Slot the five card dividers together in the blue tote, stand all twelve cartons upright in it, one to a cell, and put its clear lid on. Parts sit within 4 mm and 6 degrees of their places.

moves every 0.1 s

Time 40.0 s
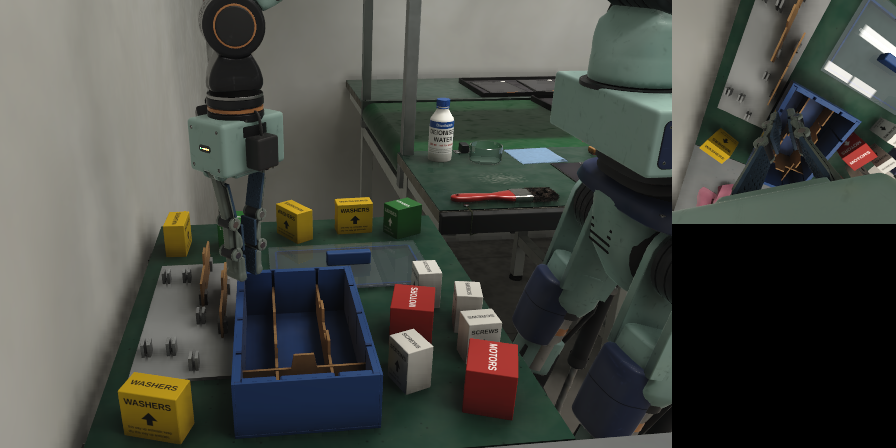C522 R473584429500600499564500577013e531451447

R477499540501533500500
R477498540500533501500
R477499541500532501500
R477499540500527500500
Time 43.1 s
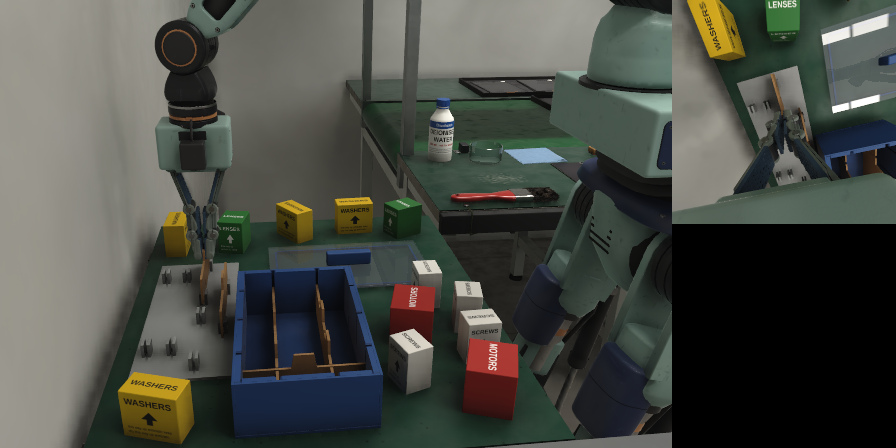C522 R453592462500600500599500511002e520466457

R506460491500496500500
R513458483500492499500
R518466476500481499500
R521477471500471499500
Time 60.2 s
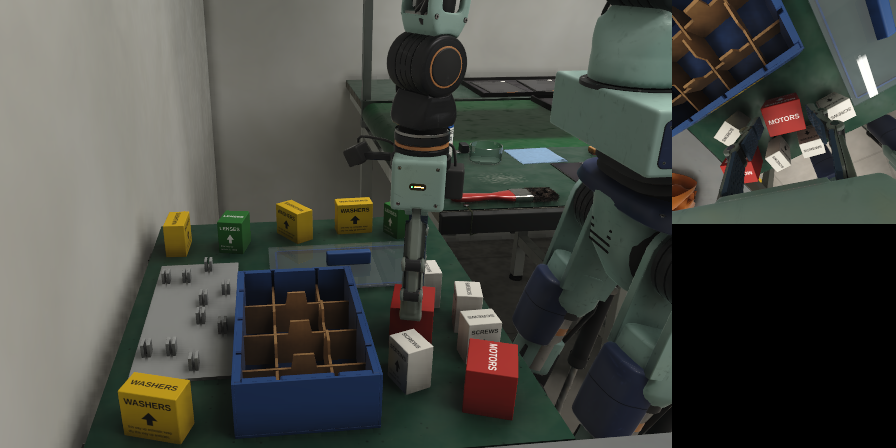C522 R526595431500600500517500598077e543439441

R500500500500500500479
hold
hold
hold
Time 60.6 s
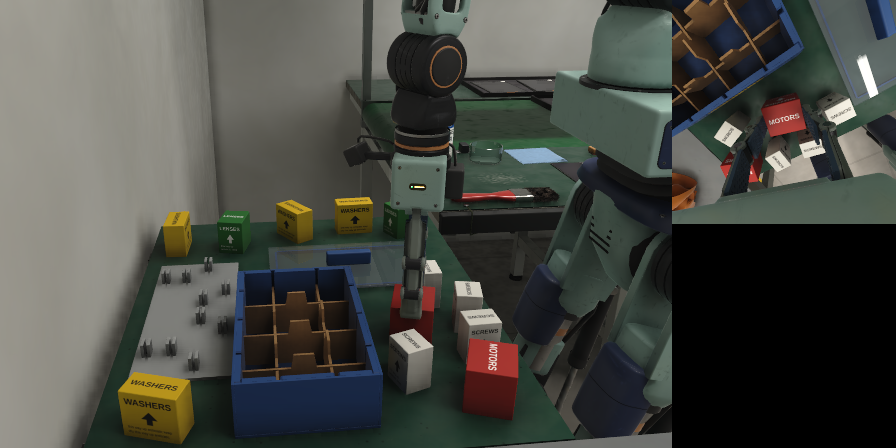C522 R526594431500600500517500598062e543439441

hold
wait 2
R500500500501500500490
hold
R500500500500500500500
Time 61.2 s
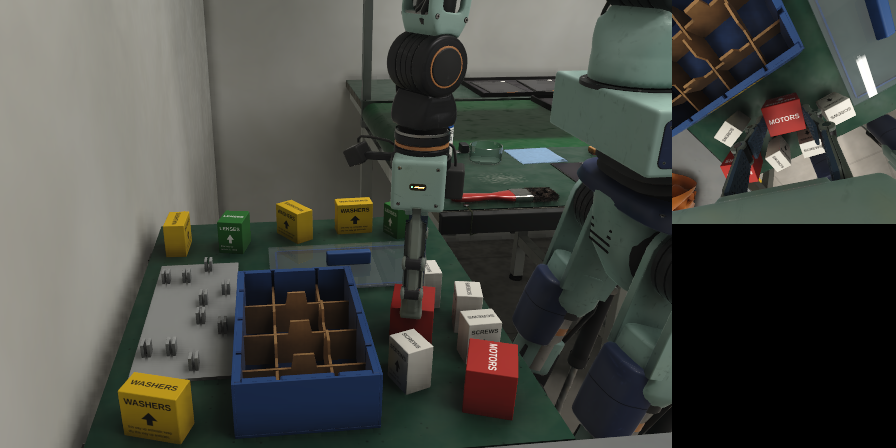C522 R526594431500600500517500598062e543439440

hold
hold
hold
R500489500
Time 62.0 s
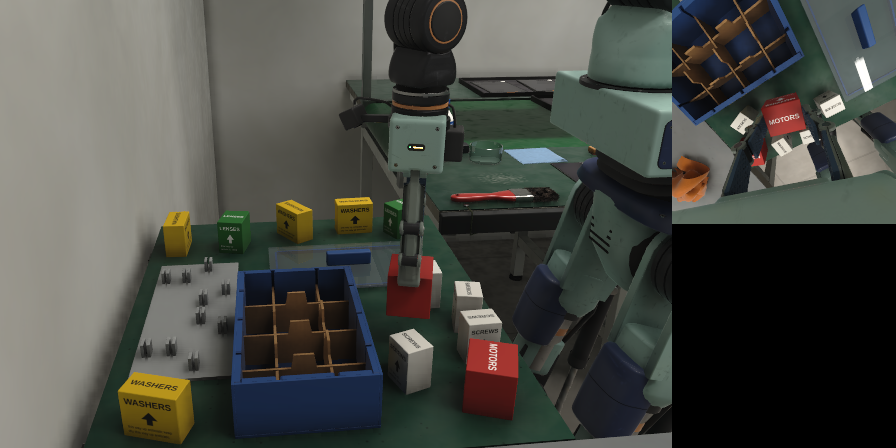C522 R523580429500600500516500599062e552429446

R469472480501491500500e504495507
R464483475501489499500e493505500
R461491473500489500500e486512495
R460496472499490500500
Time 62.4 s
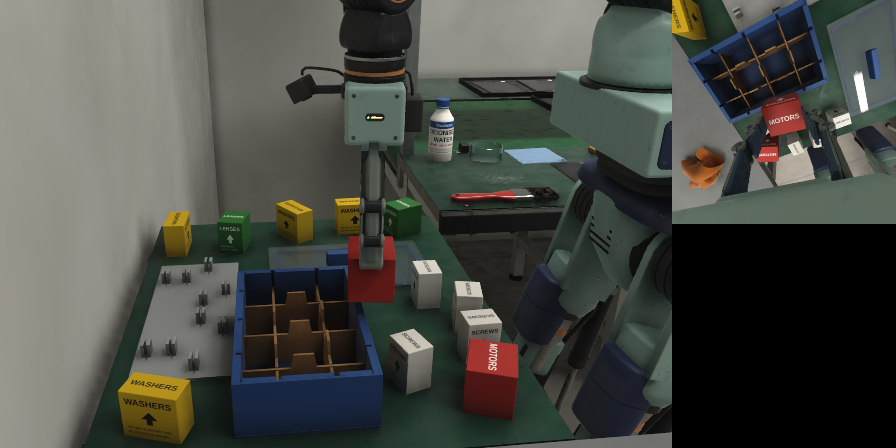C522 R511572420501600501503499600062e551430447

R461499472499490500500
R464504475500492501500
R469509479500495501500
R480512486
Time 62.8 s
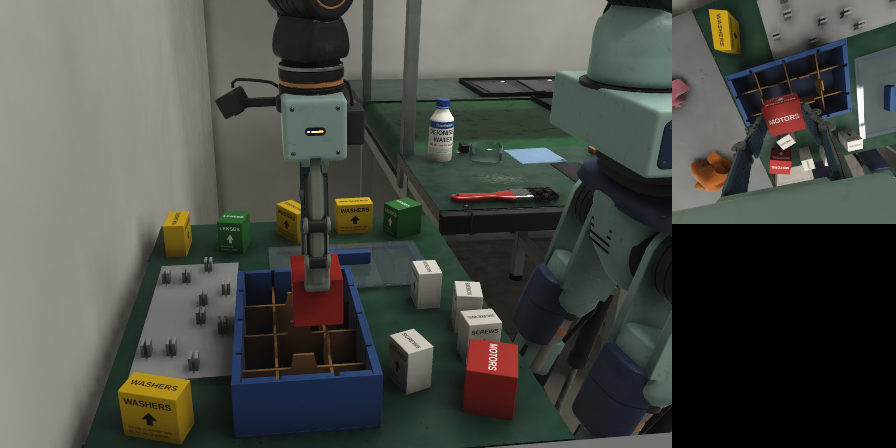C522 R494573408501600501490499599062e542439442

R490513493499499501500
R497510498
R499506500
R500502500
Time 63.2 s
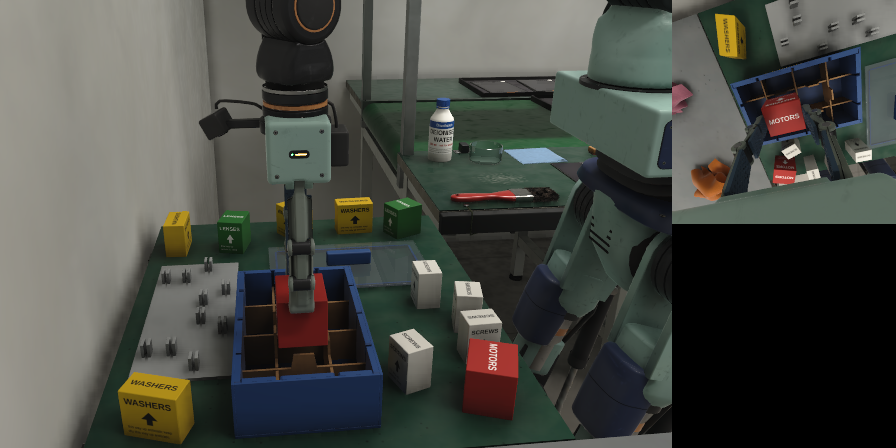C522 R491578406500600500489500599062e539443441

hold
hold
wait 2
R500501500
R500502500
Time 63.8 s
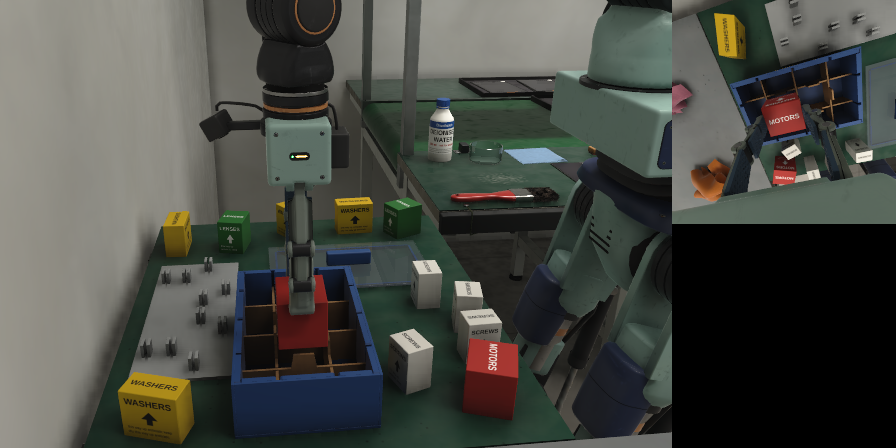C522 R491578406500600500489500599062e539443440

R501503500
R501504500
R500505501
R499506500
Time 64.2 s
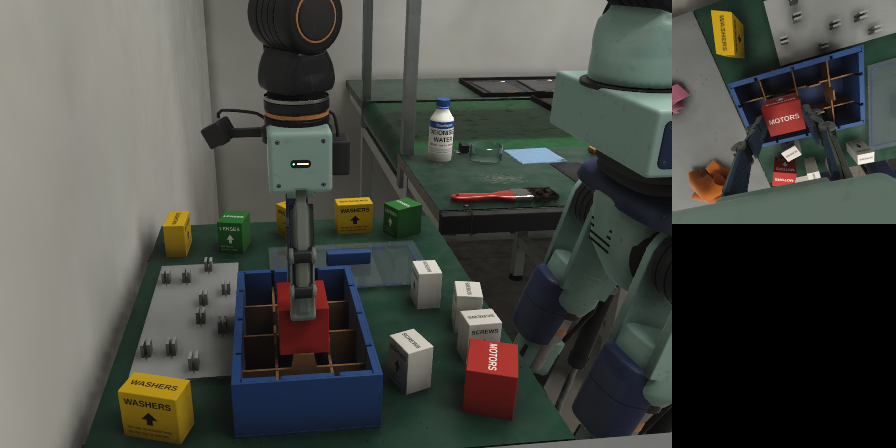C522 R491580406500600501489499599062e538444440

R500506500
R500505500
R500505500
R500505500
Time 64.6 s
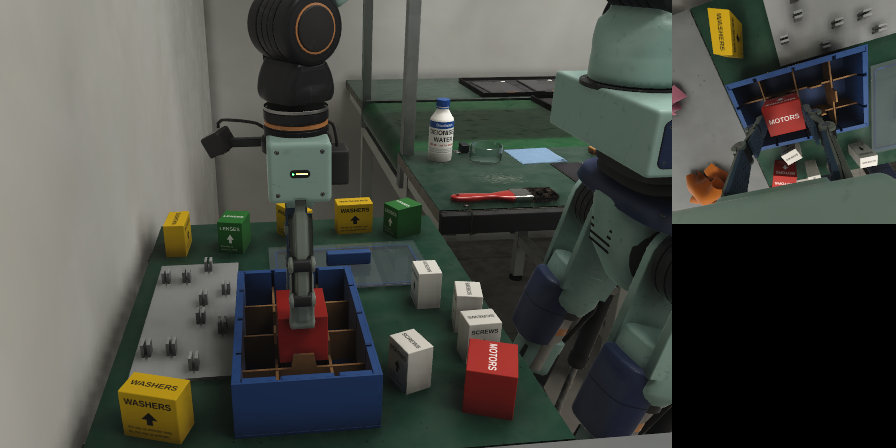C522 R491583406500600500489500599062e537446439

R501506500
R501506500
R500505500
R499505500
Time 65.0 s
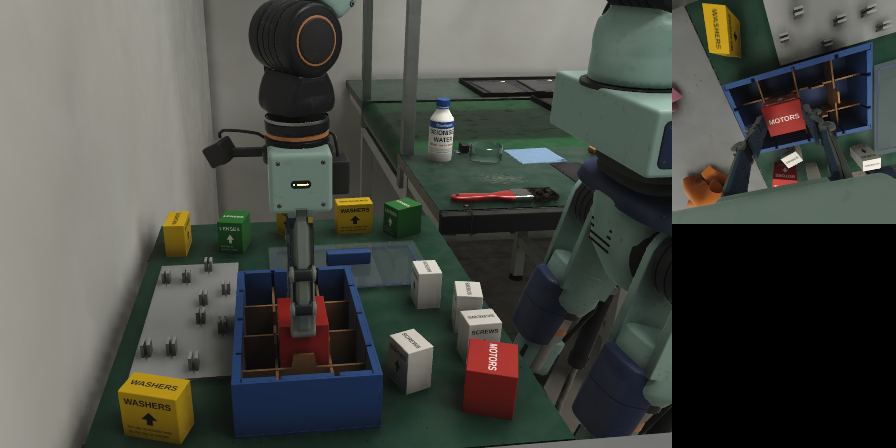C522 R491585406500600501489500599062e536447439

R500505500
R500506500
R500506500
R500505500
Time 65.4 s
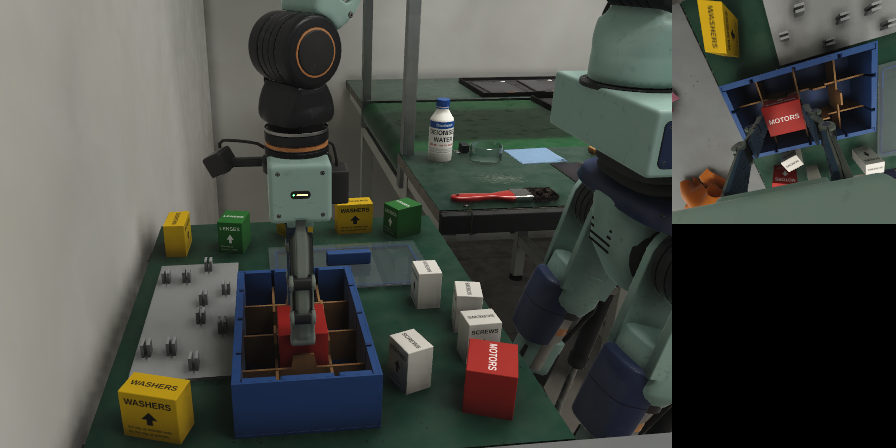C522 R491588406500600501489500599062e535449438

R500505500
R500505500
R500506500
R500506500
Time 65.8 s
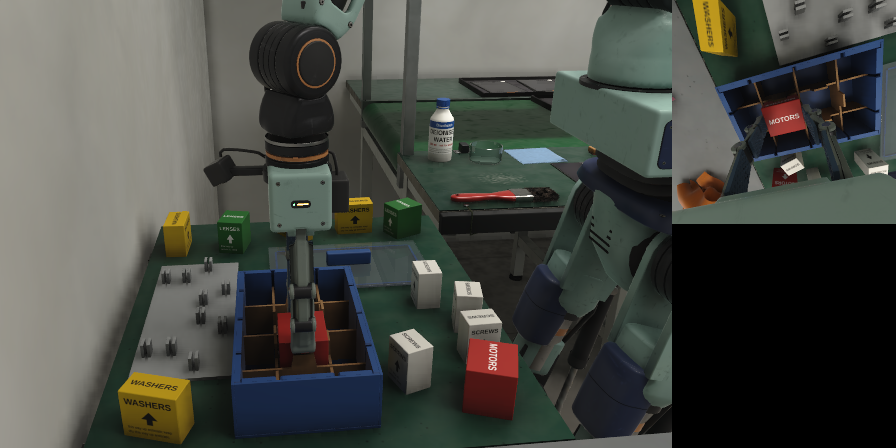C522 R491590406500600501489500599062e535450437

hold
R500501500
hold
hold
R500500500500500500510
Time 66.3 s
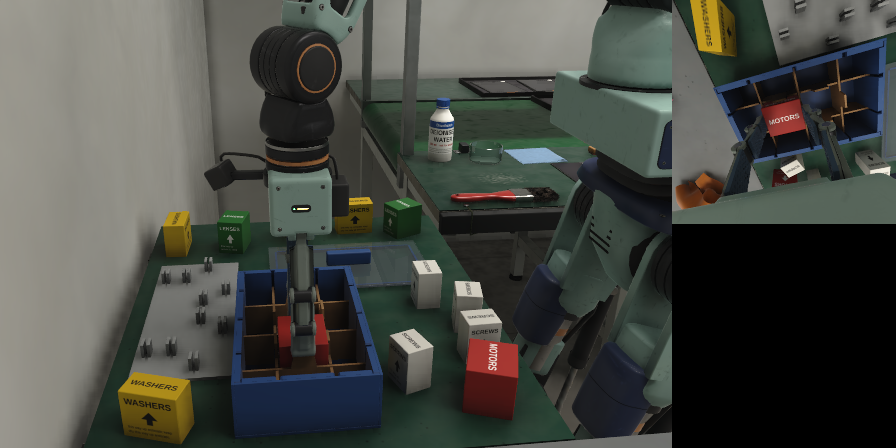C522 R491591406500600500489500599062e534451437

R500500500500500500509
hold
hold
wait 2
R509491498500501500500
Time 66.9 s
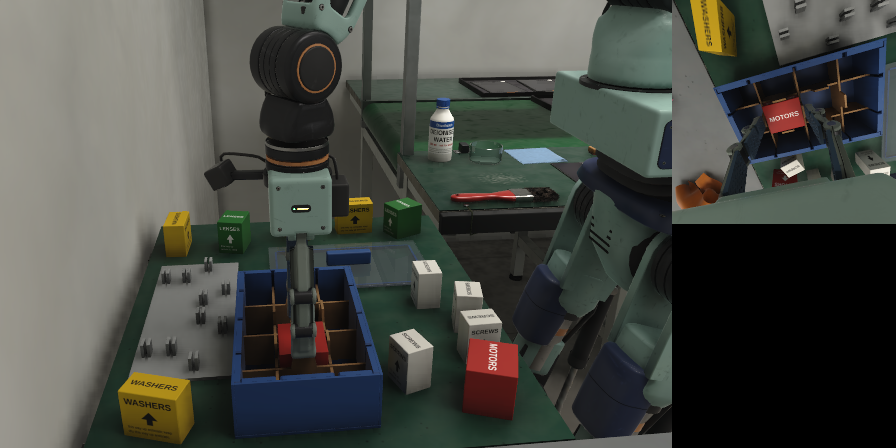C522 R491591406500600500489500599071e534451437

R520484496500502500505
R535486494500506500500
R546493492500511500500
R552497491500513500500
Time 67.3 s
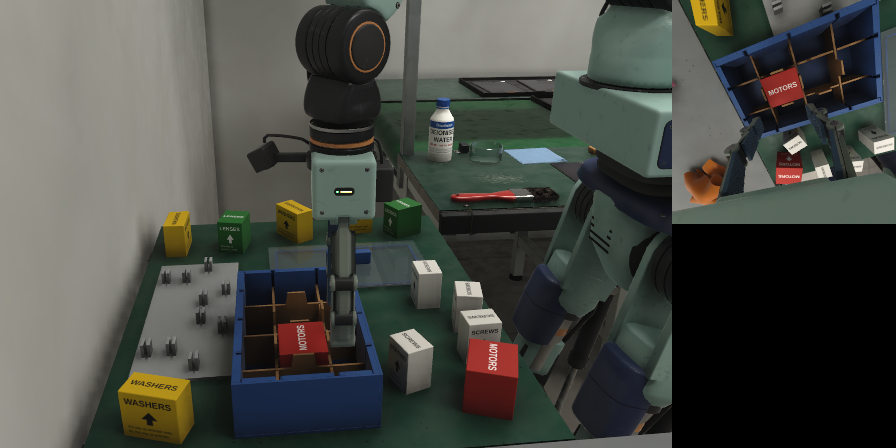C522 R505586404500600500498500600076e543443434

R554498491500513500500
R553498491500513499500
R552498491500512499500
R550499491500511500500
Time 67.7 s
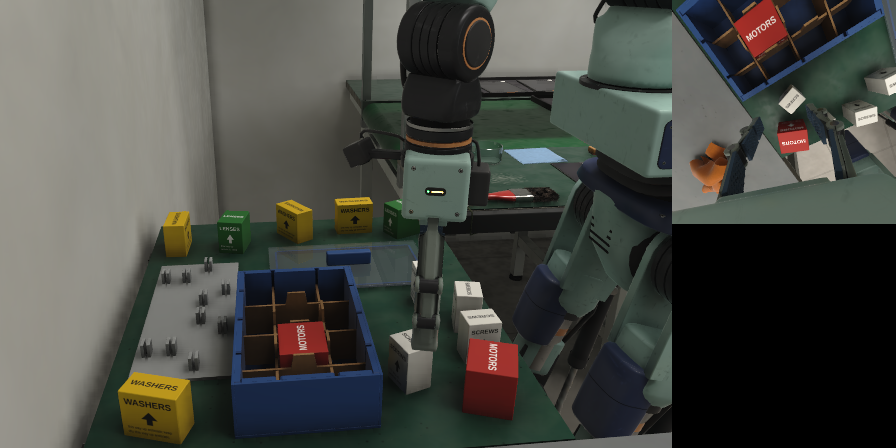C522 R528585400500600500517500599076e555436428

R546500492500509500500
R533505494500505499500
R520510496500502499500
R509511499
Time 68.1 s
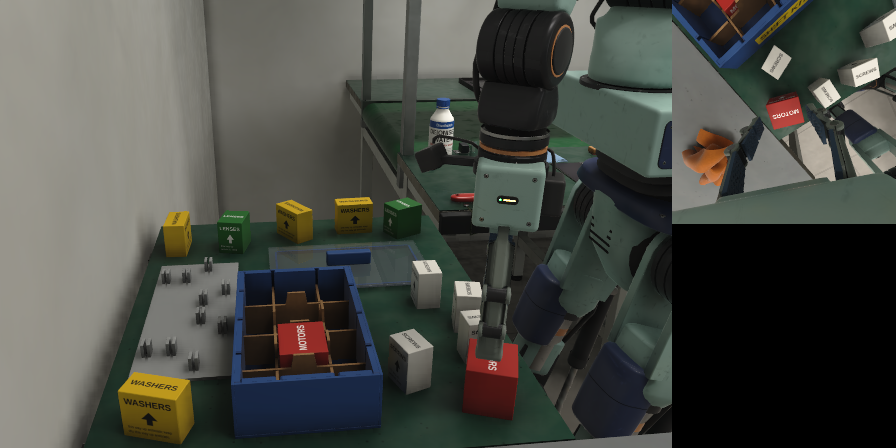C522 R543587398499600500526500597076e563434422

R502507500
R500503500
hold
hold
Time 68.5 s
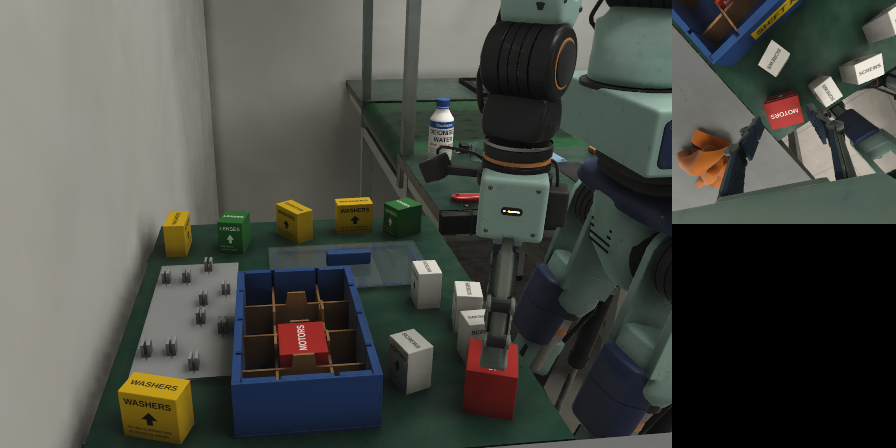C522 R543589398500600500526500597076e563436420

hold
hold
R500508500
R500516500501499500500
R500515500
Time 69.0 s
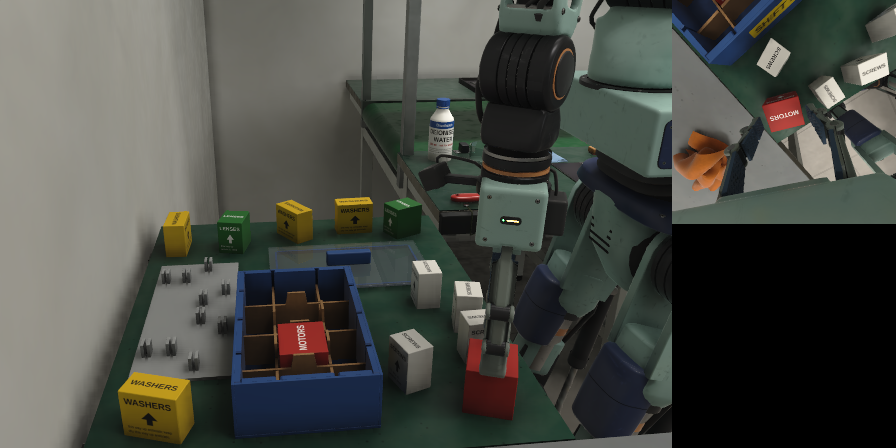C522 R543591398500600500526500597076e561438418

R500509500
R500504500
hold
R500500500
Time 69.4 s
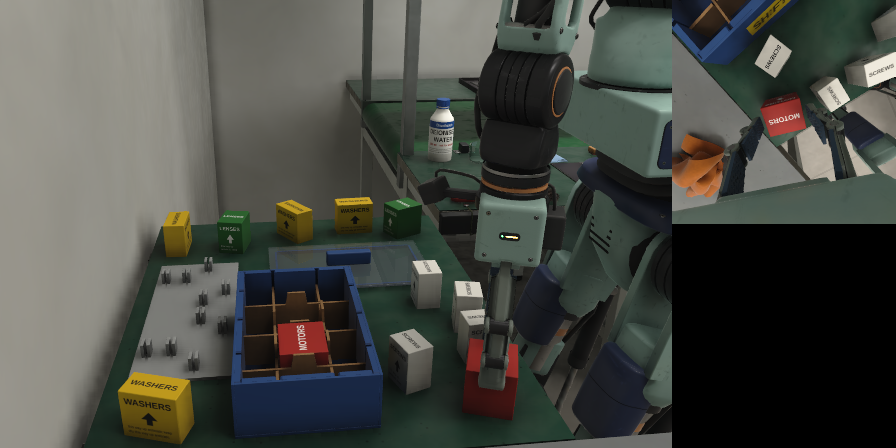C522 R543595398500600501525499597076e560440417

R500500500499500500480
hold
hold
hold
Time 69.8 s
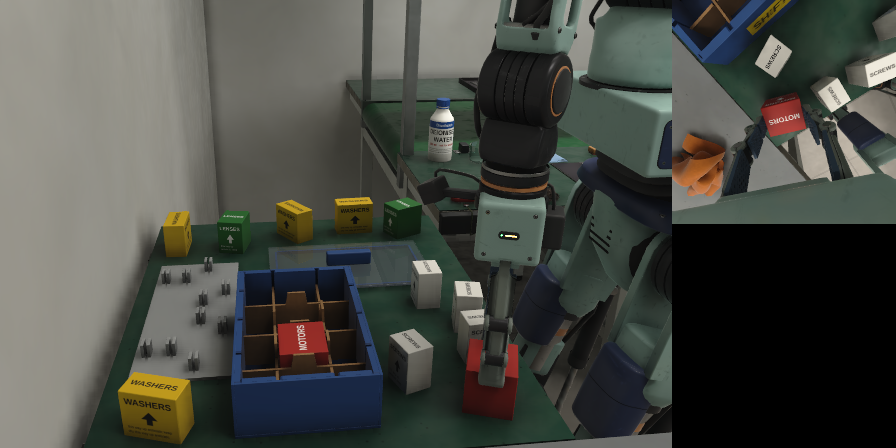C522 R543595398500600500525500597063e560440417

hold
hold
hold
R500500500500500500490
hold
